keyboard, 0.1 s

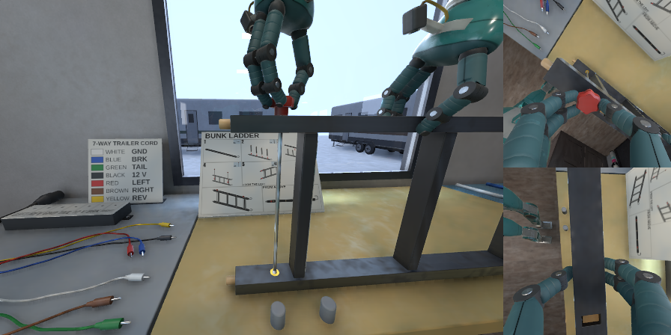R 251 -5 276, -26 96 10, -8 -12 99, 36, tips 0 -26 145, 12 28 146, -12 27 146. L 45 -41 259, 0 100 0, 76 0 65, 25, tips 0 24 145, 12 -20 147, -12 -17 146. Base. Head 0 14. Camera 295, 0 24 97, 100 0 0

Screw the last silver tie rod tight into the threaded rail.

R> x15 L> z3 thumb 0 1 0 index 0 -2 0 middle 0 -2 0
